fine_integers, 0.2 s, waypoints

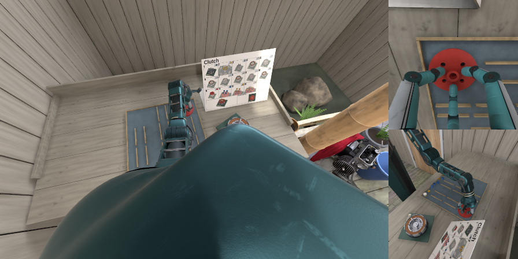R 443 -441 38, 0 0 -100, -36 93 0, 39, tips 0 -28 153, 24 14 153, -24 14 153. Base. Head -53 63. Camera 68 -51 776, 28 -36 -89, -79 -61 0
44335,-44095,3835,-5692,30886,37,3940,0,-2802,15252,2434,1405,15268,-2414,1394,15276,0,0,0,-9180,10966

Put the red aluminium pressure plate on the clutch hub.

44341,-44110,3021,-5691,30871,0,4027,0,-2796,15254,2429,1460,15302,-2420,1455,15287,19,3,-6,-9157,10966
